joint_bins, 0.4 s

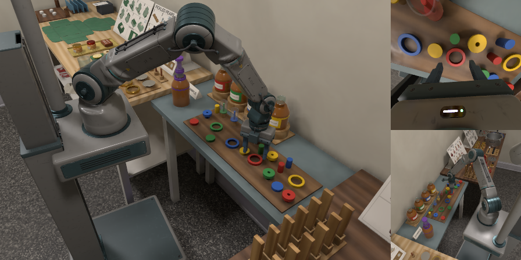R joints 46 54 26 100 -38 35 -31, 526 -240 57, 0 0 -100, 55 -84 0, 65. Torso joints 553. Base. Camera -25 -903 816, 34 72 -61, 90 -44 -2

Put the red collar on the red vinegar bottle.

119 124 115 127 146 125 171 172 128 128 128 128
